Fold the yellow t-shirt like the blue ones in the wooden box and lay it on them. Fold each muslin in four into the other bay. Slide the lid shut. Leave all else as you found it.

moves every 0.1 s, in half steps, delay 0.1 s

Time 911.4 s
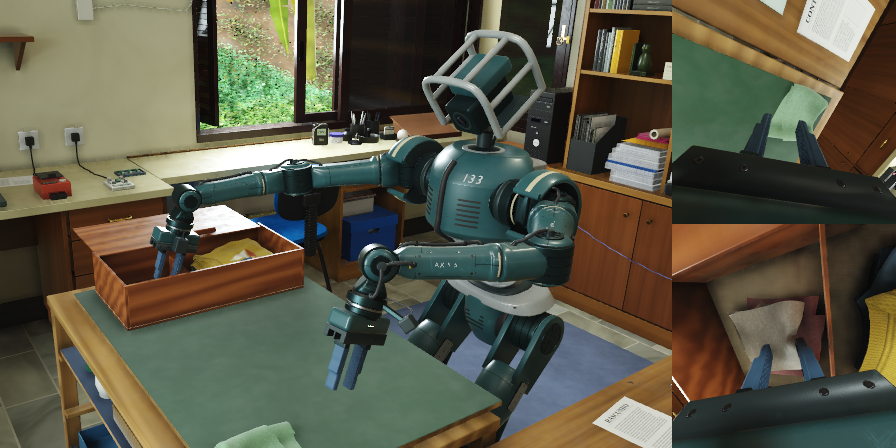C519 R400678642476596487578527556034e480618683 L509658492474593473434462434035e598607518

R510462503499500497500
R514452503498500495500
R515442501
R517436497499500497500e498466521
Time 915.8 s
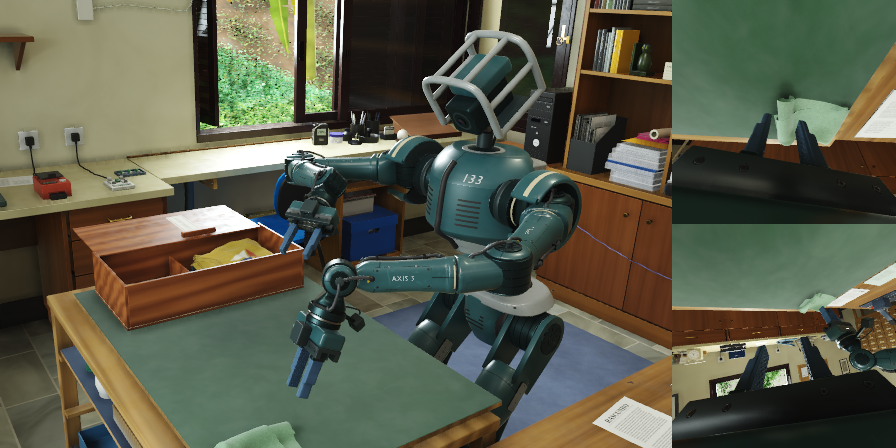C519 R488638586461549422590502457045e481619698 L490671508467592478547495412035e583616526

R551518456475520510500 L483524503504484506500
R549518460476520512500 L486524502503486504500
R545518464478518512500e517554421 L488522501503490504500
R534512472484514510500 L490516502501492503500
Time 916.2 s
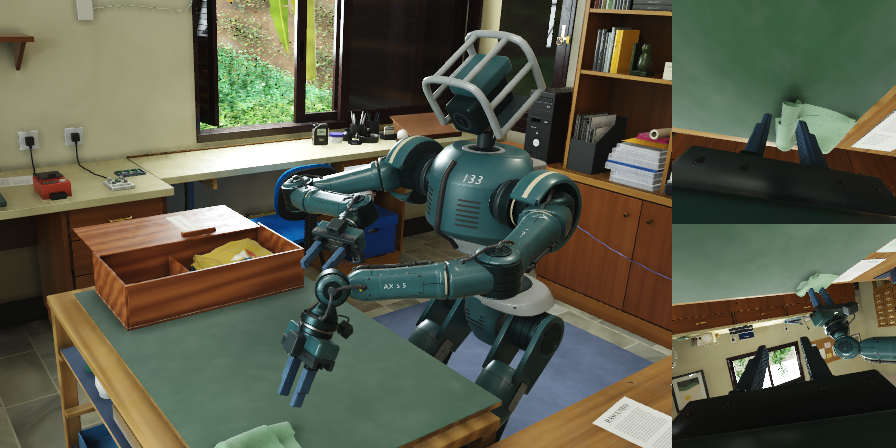C519 R498642577447532422583500444045e483633681 L486676508467591477556499417035e579618528

R523508480489510508500 L493512501
R512506490494506504500 L496506500500498500500
L500502500
hold
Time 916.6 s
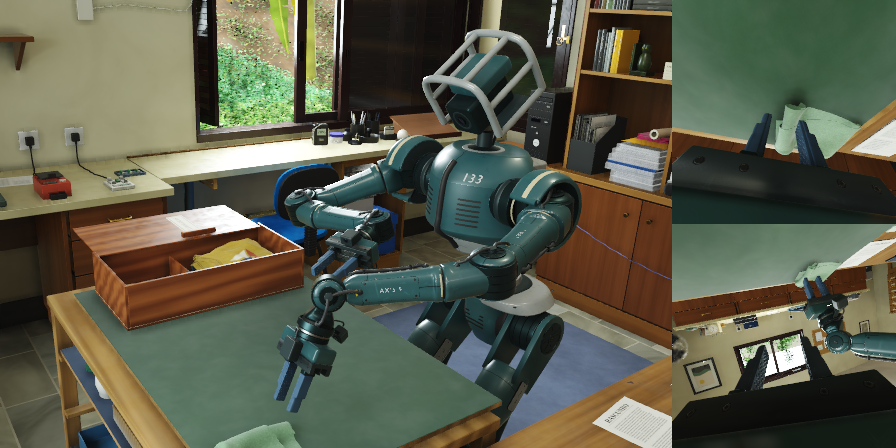C519 R501643574442526423580499440045e486637674 L485678508467591476558499418035e578619529

hold
L500504496502500501505
L503508490502500501512
L505512487
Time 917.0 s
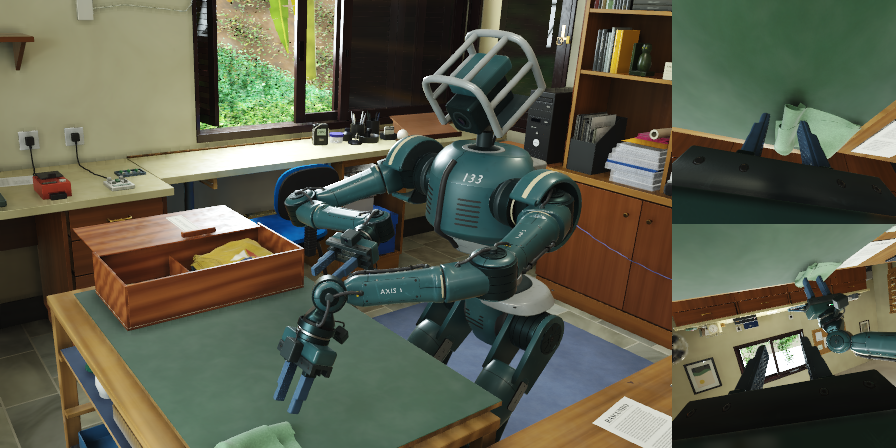C519 R501643575442526423580499440045e486637674 L486679508467591477558500418044e578619529

L504516484500500500503
L502522483
L498526486
L497524487
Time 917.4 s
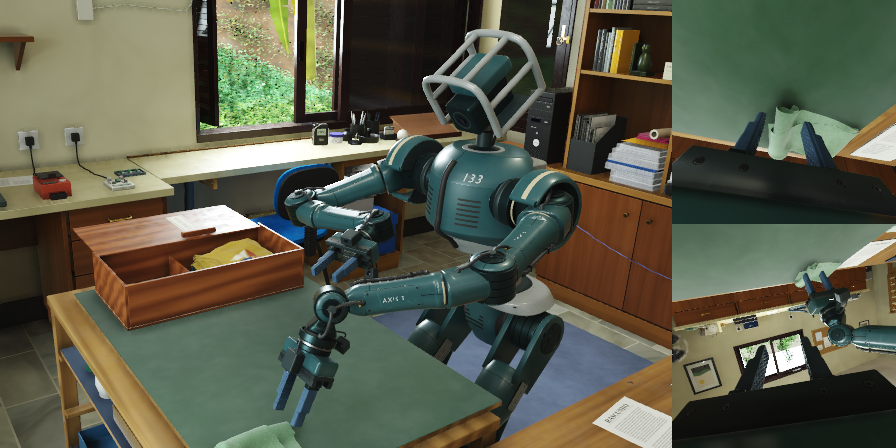C519 R501643575442526423580499440045e486637675 L486683504467591477558500418050e578621529

L497522492
L498520495
L497514496
L497506496
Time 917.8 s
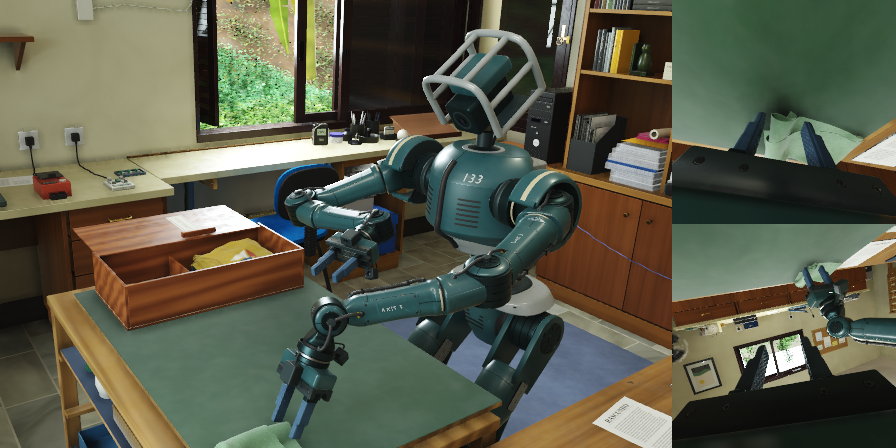C519 R501643575442526423580499440045e486637675 L486687503467591477558500418050e577624531

L500502500
hold
hold
L500500500500500500492
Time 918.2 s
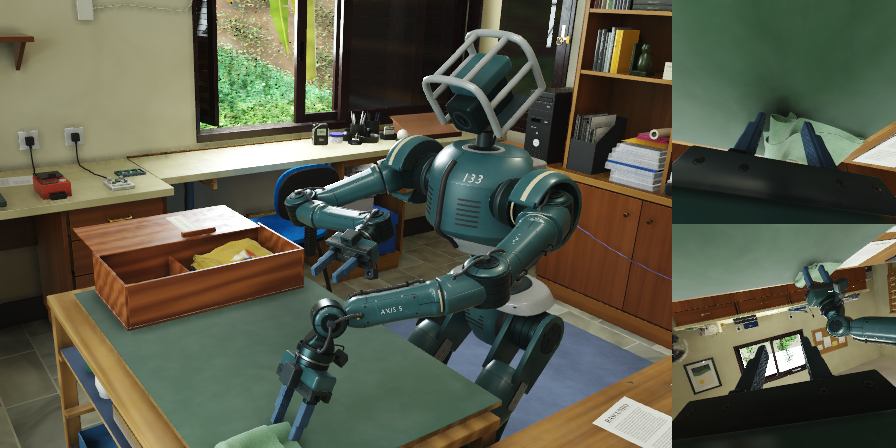C519 R501643575442526423580499440045e486637675 L486688503467591477558500418050e577624531

hold
hold
hold
L500500500500500500491
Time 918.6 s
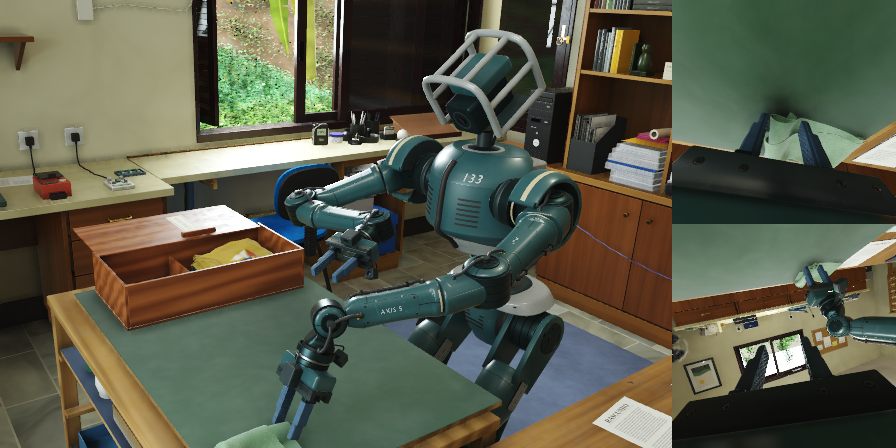C519 R501643575442526423580499440045e486637675 L486688503466591477558500418042e577624531

hold
L500500500500500500492
hold
hold
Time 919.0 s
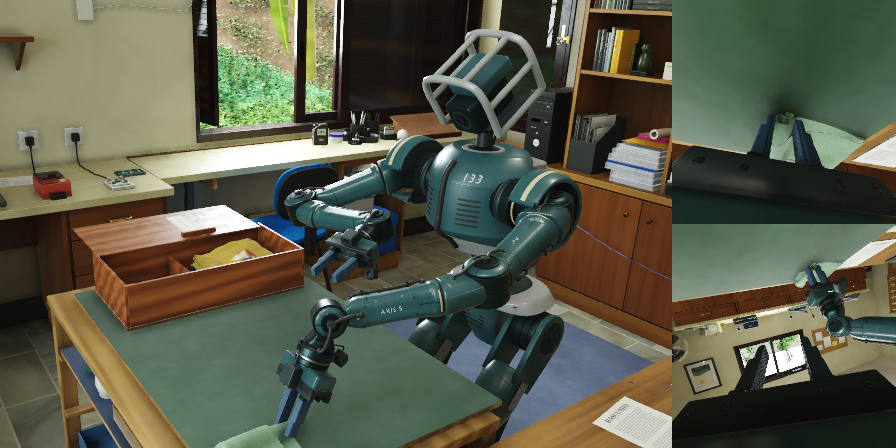C519 R501643575442526423580499440045e486637675 L486688503466591477558500418026e577624531

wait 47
L500500500500500500490
hold
hold
hold
L500500500500500500493
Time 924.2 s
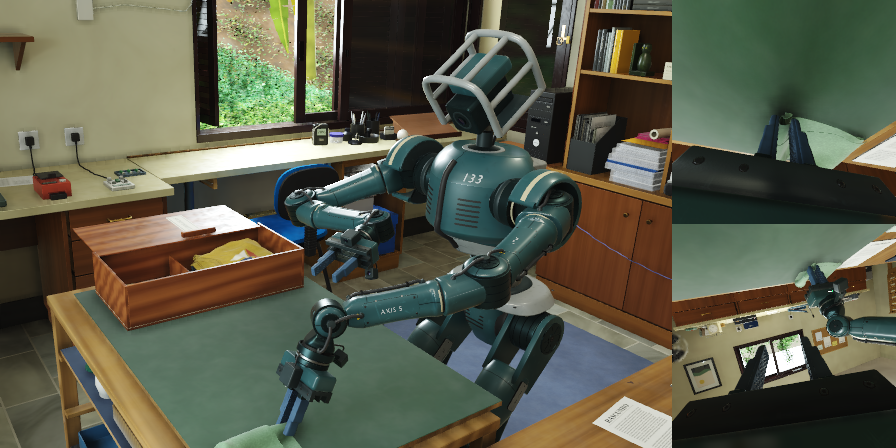C519 R501643575442526423580499440045e486637675 L486688503466591477558500418016e577624531

hold
hold
hold
L500500500500500500495
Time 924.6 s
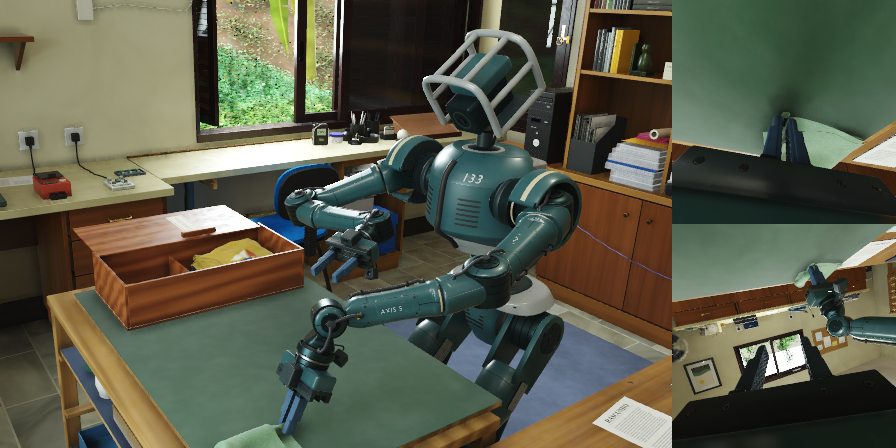C519 R501643575442526423580499440045e486637675 L486688503466591477558500418007e577624531

hold
hold
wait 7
L498490499
L499474497499500502500
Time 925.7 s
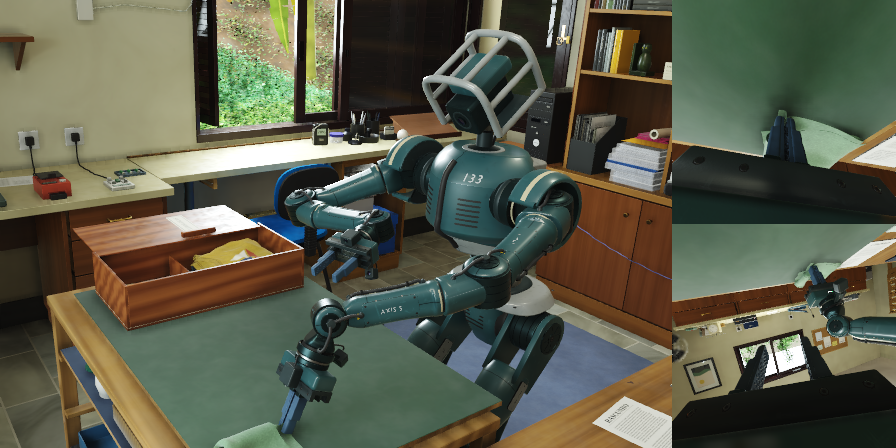C519 R501643575442526423580499440045e486637675 L486688503466591477558500418003e577624531

L498458495498500504500e506472488
L498446495496500503500e508470488
L499436497496502503500e509468487
L500430500
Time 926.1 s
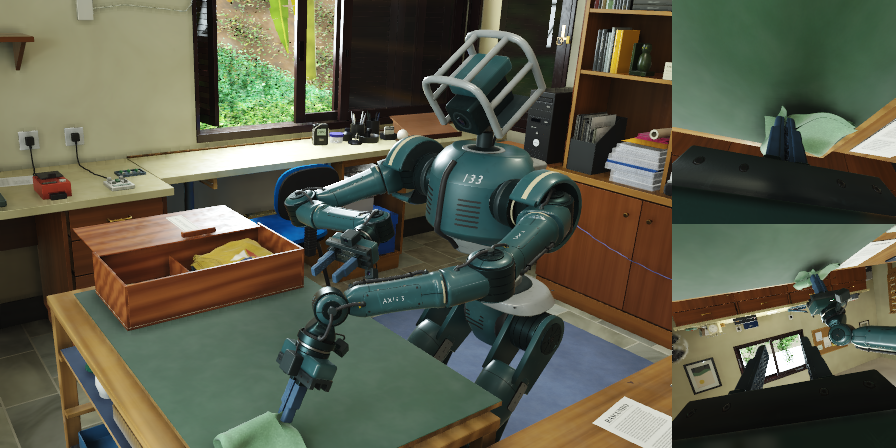C519 R501643575442526423580499440045e485637675 L485678502465590475558500418003e579618528

L499428502497504501500
L496426503496506500500
L496428503494506499500
L496428504494508499500
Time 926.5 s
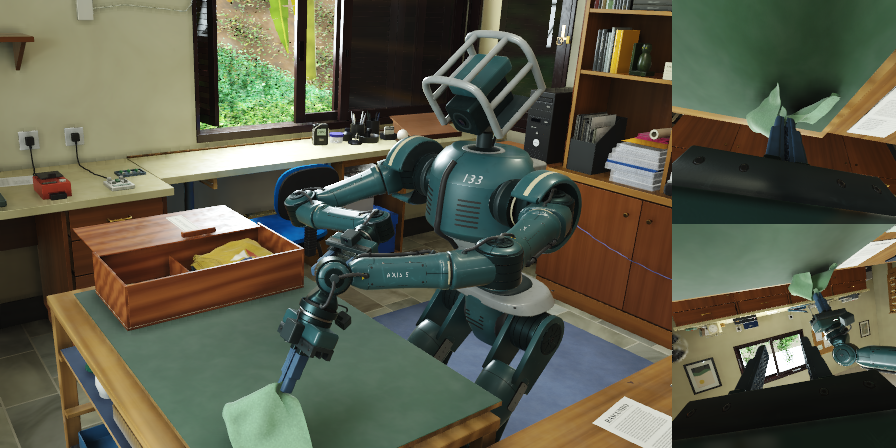C519 R501643575442526423580499440045e485637674 L485664502463589474555498417003e580613527

L495428506494510499500
L494428508496510500500
L495430509496510498500e497462505
L495432509495510497500
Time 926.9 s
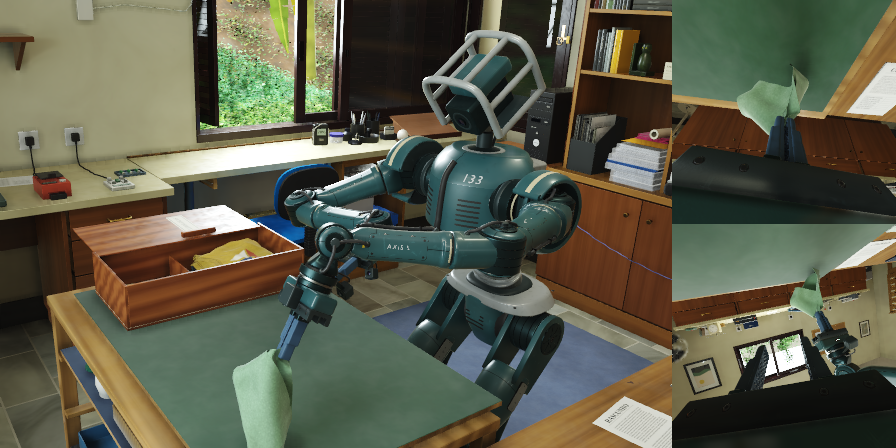C519 R501643575442526423580499440045e485637674 L484646503462588473549494413003e579604528

L494432512493512496500
L494432517495512497500
L495432522495512497500
L496434530493514496500
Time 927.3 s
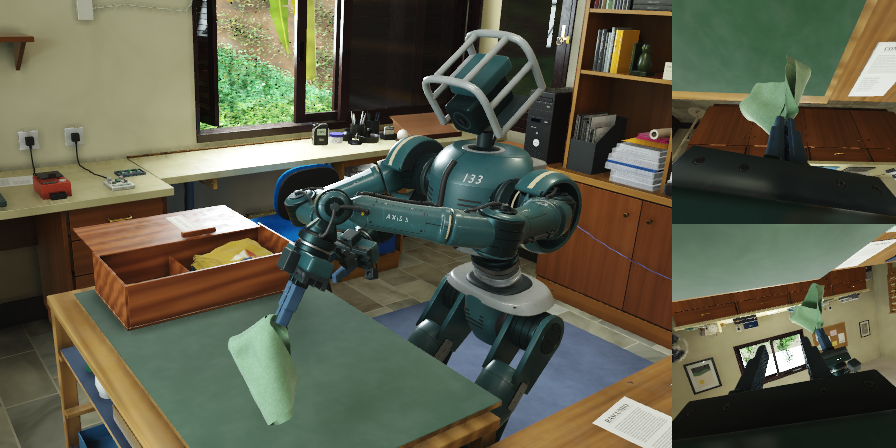C519 R501643575442526423580499440045e486637674 L483632506461588472541490409003e578597530

L495434536492516494500
L496436538494516495500
R500500500 L497438541493516496500e495462515
L499442542493518496500e496462516
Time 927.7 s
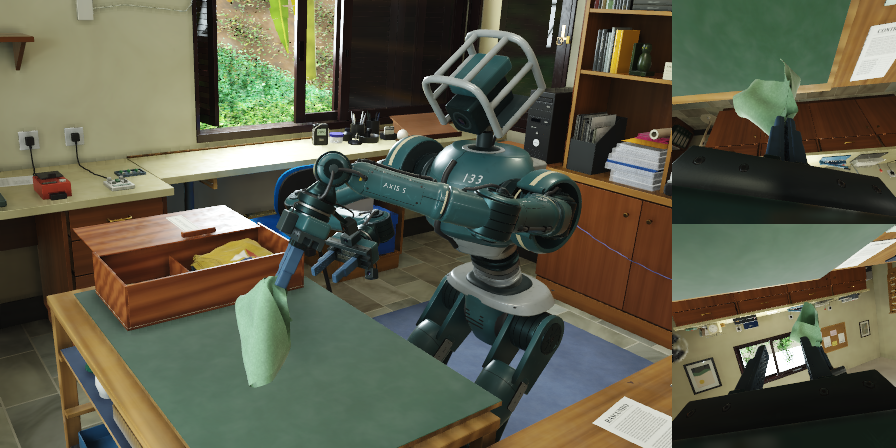C519 R501643575442526423580499440045e486637675 L482619513461588472531484406003e576592532

L498444544491520495500
L500448545492520494500
L500448549492520494500
L501454552492520494500
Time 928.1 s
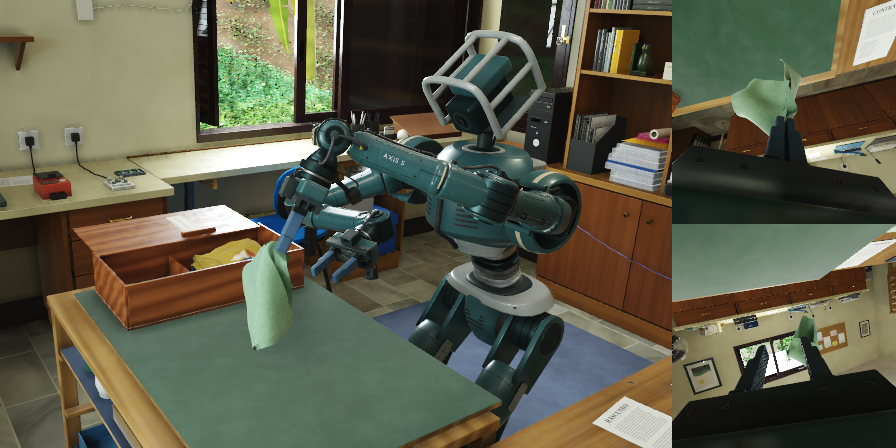C519 R501643574442526423580499440045e485637674 L482607523460587472517477404003e575584536

L502460553490520493500
L503466548491518495500
L503474539493516496500
L503482529496512496500
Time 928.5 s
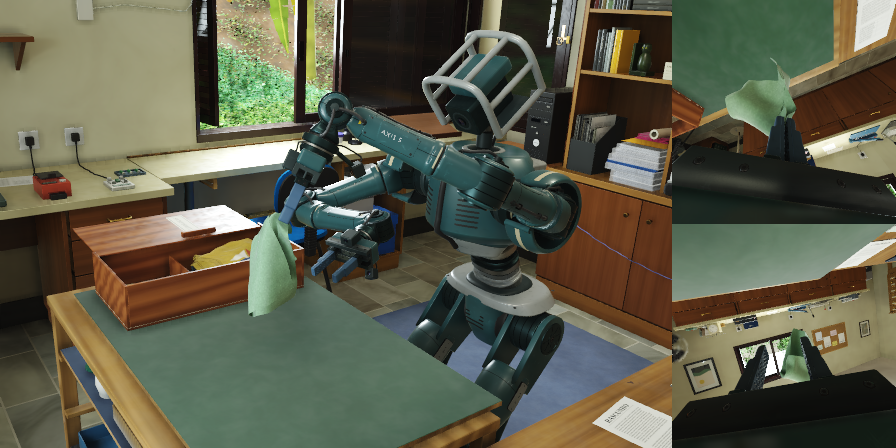C519 R501643575442526423580499440045e485637674 L482597535459587472501470405003e573579541

L502492514
hold
hold
L500500500
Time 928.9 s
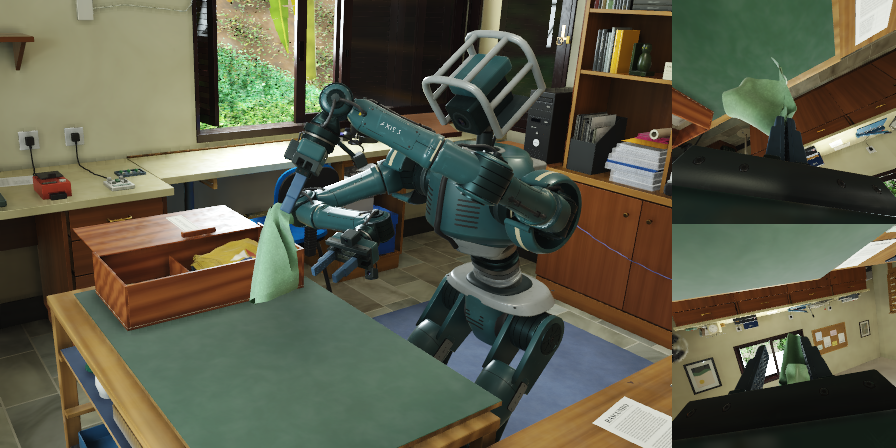C519 R501643574442526423580499440045e485637674 L483596537460587473497469405003e573578541

hold
hold
hold
hold
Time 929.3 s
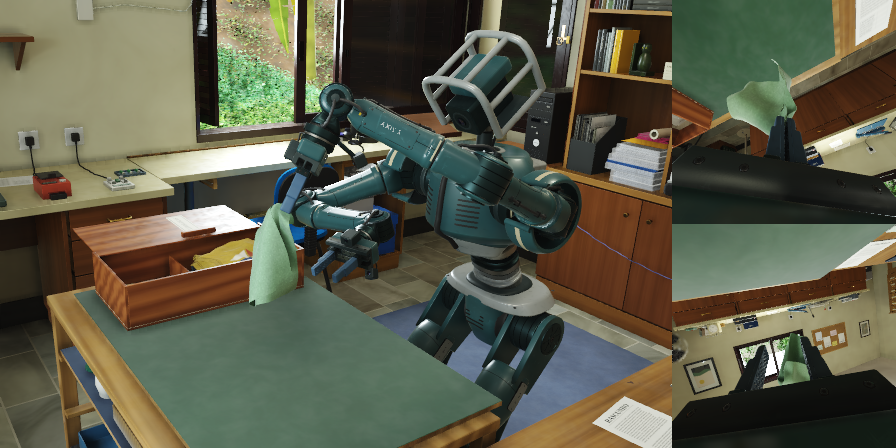C519 R501643574442526423580499440045e485637674 L483596537460587473497469405003e573578541

hold
hold
hold
hold
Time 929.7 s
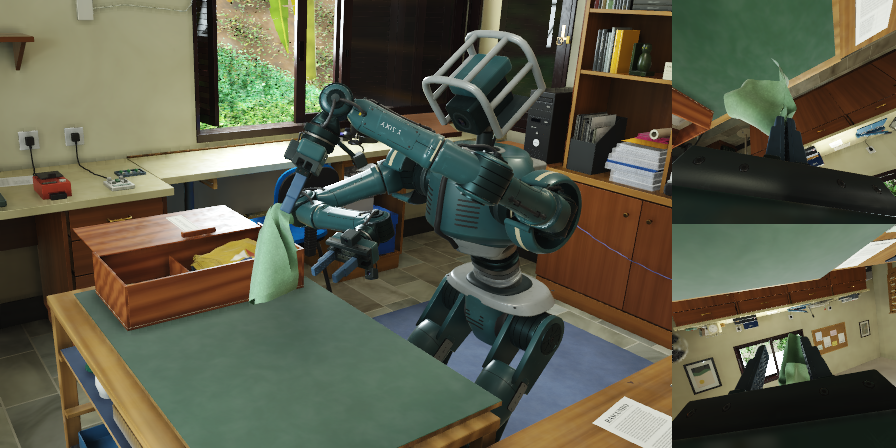C519 R501643574442526423580499440045e485637674 L483596537460587473497469405003e573578541

hold
hold
hold
hold
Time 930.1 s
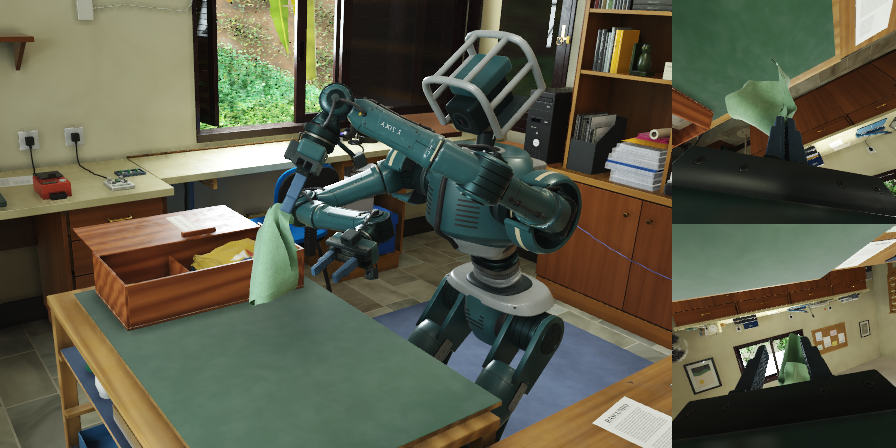C519 R501643574442526423580499440045e485637674 L483596537460587473497469405003e573578541

hold
L500500500498502499500
L501500498497504496500
L501498498495508493500
